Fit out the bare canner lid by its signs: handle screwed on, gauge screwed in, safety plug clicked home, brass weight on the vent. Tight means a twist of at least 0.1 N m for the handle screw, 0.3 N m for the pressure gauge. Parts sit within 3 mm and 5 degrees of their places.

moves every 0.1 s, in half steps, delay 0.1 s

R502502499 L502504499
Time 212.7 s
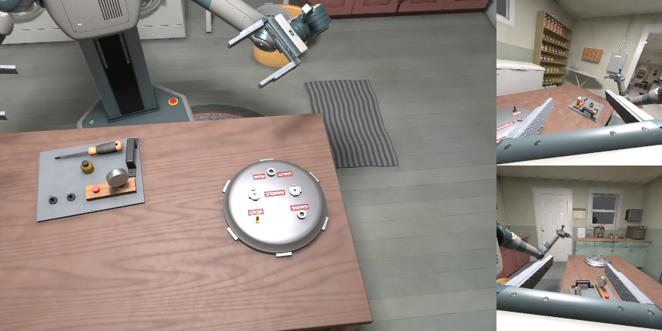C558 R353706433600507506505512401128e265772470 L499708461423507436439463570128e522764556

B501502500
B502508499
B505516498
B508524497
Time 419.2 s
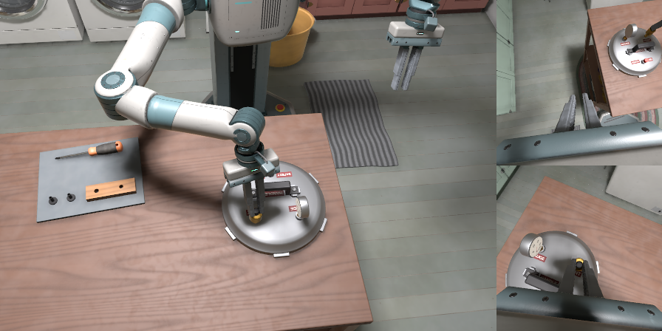C558 R509753374512594468407499464016e423700427 L607718453497593464400494493017e665673538

R498514501
R498514501
hold
R497506503501500498520
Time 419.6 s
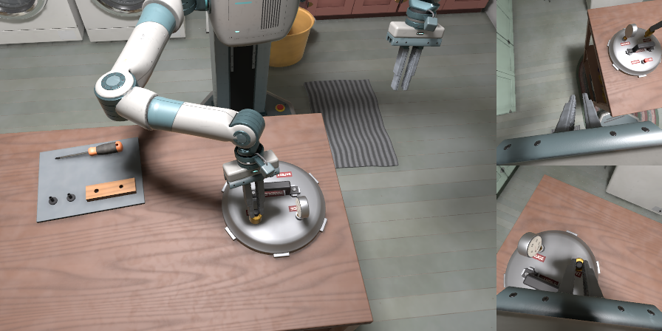C558 R509755374512594468407499464016e423701427 L607718453497593464400494493017e665673538

hold
hold
R498502501
hold
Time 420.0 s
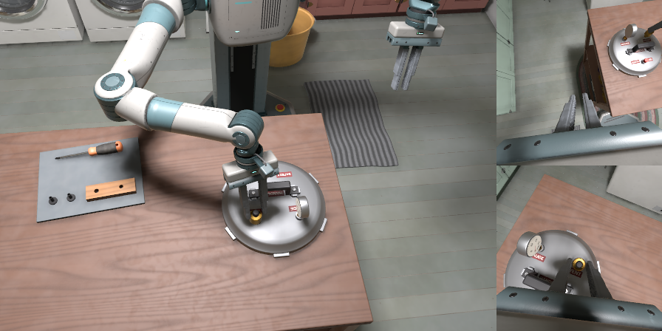C558 R509755374512594468407500464036e422702427 L607718453497593464400494493017e665673538

hold
R497484505
R495464509
R494434515
R492412521e497446503
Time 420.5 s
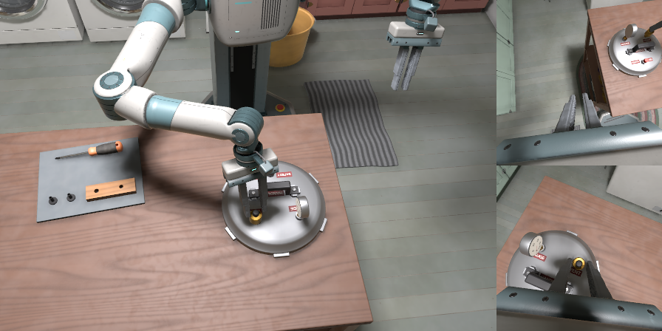C558 R508750375512594468407500464036e422699428 L607718453497593464400494493017e665673538

R489396524
R489390526
R488392528
R489396526
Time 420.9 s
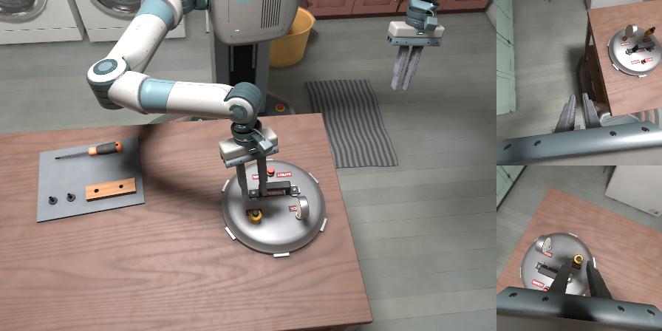C558 R507735378513594468407500464036e421692428 L607718453497593464400494493017e665673538

R490412522
R493434517
R495462511
hold
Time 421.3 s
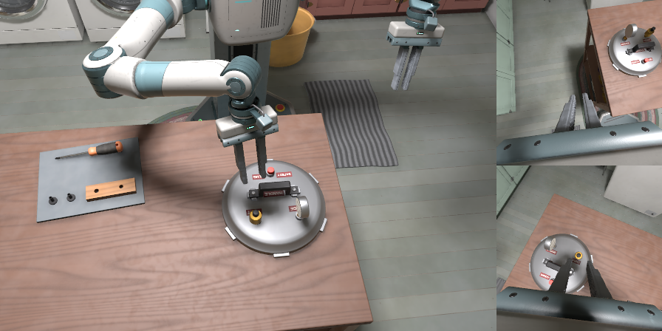C558 R506720381512594468407500464036e421683430 L607718453497593464400494493017e665673538

R497496503
hold
hold
hold
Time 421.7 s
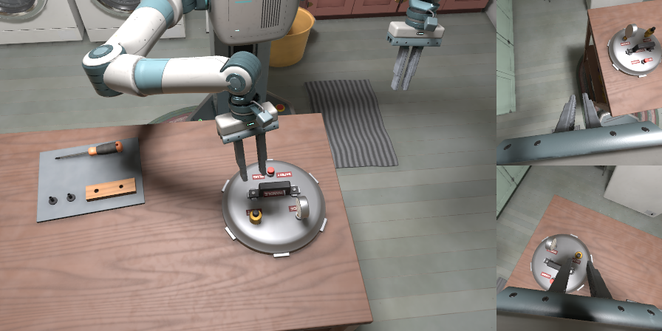C558 R506719382512594468407500464036e421682430 L607718453497593464400494493017e665673538

hold
hold
hold
hold
